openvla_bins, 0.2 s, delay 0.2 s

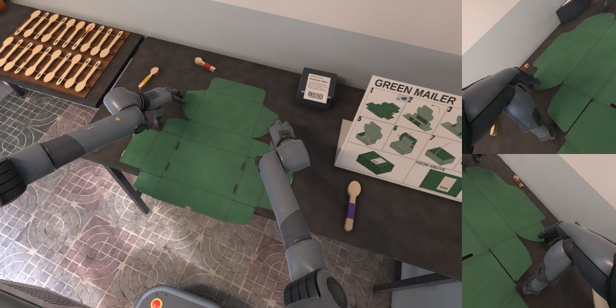R 140 -32 988, 0 31 95, -3 -95 31, 96, tips 16 -10 122, 29 106 124, 6 107 125, -18 107 121. L -211 -144 1046, 11 34 93, -62 75 -21, 96, tips 17 9 122, 29 -104 124, 6 -107 125, -18 -107 121. Base. Camera 1659, 0 -47 -88

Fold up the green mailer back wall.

123 142 121 128 128 128 255 128 128 128 128 128 128 128 128 128 128 128 128 122 142 121 128 128 128 255 128 128 128 128 128 128 128 128 128 128 128 128 128 128 128
